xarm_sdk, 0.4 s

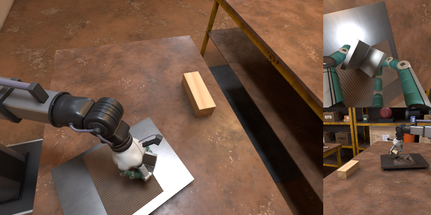R 672 -339 112, 24 -33 -91, -50 -85 17, 49, tips 0 -71 145, 8 10 143, -9 10 143. Camera 673 -483 677, 17 54 -82, 97 -24 4
arm.set_servo_cartesian([672.2, -339.5, 112.4, 169.4, -21.7, -26.7])
arm.set_gripper_position(291)
arm.move_thumb(0.0, -71.2, 145.0)
arm.move_index(7.8, 10.1, 142.7)
arm.move_middle(-8.9, 9.6, 142.7)

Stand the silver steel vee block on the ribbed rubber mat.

arm.set_servo_cartesian([592.5, -334.7, 113.0, 170.0, -21.6, -29.6])
arm.set_gripper_position(201)
arm.move_thumb(0.0, -42.7, 146.3)
arm.move_index(9.6, -8.5, 137.7)
arm.move_middle(-6.3, -8.7, 135.7)
